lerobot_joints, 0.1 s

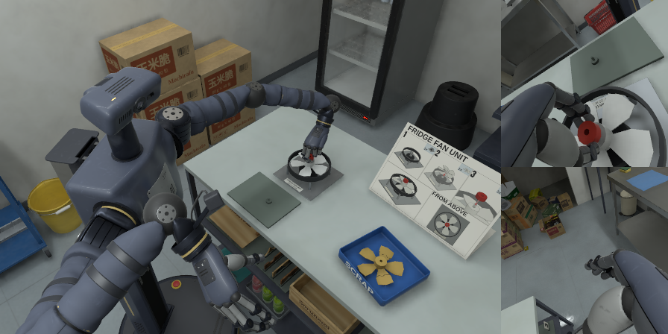R joints 149 68 -105 126 -100 97 -39, 470 -304 1320, 67 35 -66, 33 -93 -16, 96, tips 15 -12 123, 21 106 124, 4 106 125, -13 107 122, -28 104 102. L joints 81 58 -102 40 129 -99 -134, 480 520 908, 0 0 -100, 39 92 0, 24, tips 15 -26 124, 24 -65 125, 7 -65 125, -10 -43 56, -22 -42 51. Torso joints 724. Base. Camera 551 -647 1961, -19 70 -69, 97 23 -4
{"right_j1.pos": 148.8, "right_j2.pos": 68.1, "right_j3.pos": -105.2, "right_j4.pos": 126.1, "right_j5.pos": -99.8, "right_j6.pos": 96.7, "right_j7.pos": -38.8, "right_grip.pos": 100, "right_thumb_x.pos": 14.9, "right_thumb_y.pos": -12.0, "right_thumb_z.pos": 123.1, "right_index_x.pos": 21.1, "right_index_y.pos": 105.6, "right_index_z.pos": 124.2, "right_middle_x.pos": 3.9, "right_middle_y.pos": 106.3, "right_middle_z.pos": 125.3, "right_ring_x.pos": -12.5, "right_ring_y.pos": 106.7, "right_ring_z.pos": 121.6, "right_little_x.pos": -28.2, "right_little_y.pos": 104.4, "right_little_z.pos": 102.2, "left_j1.pos": 80.6, "left_j2.pos": 57.6, "left_j3.pos": -102.3, "left_j4.pos": 39.6, "left_j5.pos": 129.4, "left_j6.pos": -99.0, "left_j7.pos": -133.8, "left_grip.pos": 25, "left_thumb_x.pos": 14.9, "left_thumb_y.pos": -26.0, "left_thumb_z.pos": 123.8, "left_index_x.pos": 24.4, "left_index_y.pos": -65.0, "left_index_z.pos": 125.5, "left_middle_x.pos": 6.5, "left_middle_y.pos": -64.9, "left_middle_z.pos": 125.2, "left_ring_x.pos": -10.0, "left_ring_y.pos": -42.8, "left_ring_z.pos": 56.1, "left_little_x.pos": -21.9, "left_little_y.pos": -41.9, "left_little_z.pos": 50.6, "t1.pos": 723.8, "forward.pos": 0.0, "left.pos": 0.0, "turn_left.pos": 0.0}

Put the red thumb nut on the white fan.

{"right_j1.pos": 148.9, "right_j2.pos": 68.0, "right_j3.pos": -105.1, "right_j4.pos": 126.1, "right_j5.pos": -99.7, "right_j6.pos": 96.7, "right_j7.pos": -38.7, "right_grip.pos": 100, "right_thumb_x.pos": 14.9, "right_thumb_y.pos": -12.0, "right_thumb_z.pos": 123.1, "right_index_x.pos": 21.1, "right_index_y.pos": 105.6, "right_index_z.pos": 124.3, "right_middle_x.pos": 3.9, "right_middle_y.pos": 106.3, "right_middle_z.pos": 125.3, "right_ring_x.pos": -12.6, "right_ring_y.pos": 106.7, "right_ring_z.pos": 121.6, "right_little_x.pos": -28.2, "right_little_y.pos": 104.3, "right_little_z.pos": 102.2, "left_j1.pos": 81.4, "left_j2.pos": 62.7, "left_j3.pos": -103.8, "left_j4.pos": 45.8, "left_j5.pos": 134.7, "left_j6.pos": -90.9, "left_j7.pos": -122.1, "left_grip.pos": 25, "left_thumb_x.pos": 15.9, "left_thumb_y.pos": -25.0, "left_thumb_z.pos": 123.8, "left_index_x.pos": 24.4, "left_index_y.pos": -67.0, "left_index_z.pos": 125.5, "left_middle_x.pos": 6.5, "left_middle_y.pos": -65.9, "left_middle_z.pos": 125.2, "left_ring_x.pos": -10.1, "left_ring_y.pos": -42.7, "left_ring_z.pos": 56.0, "left_little_x.pos": -21.6, "left_little_y.pos": -41.9, "left_little_z.pos": 50.5, "t1.pos": 723.6, "forward.pos": 0.0, "left.pos": 0.0, "turn_left.pos": 0.0}
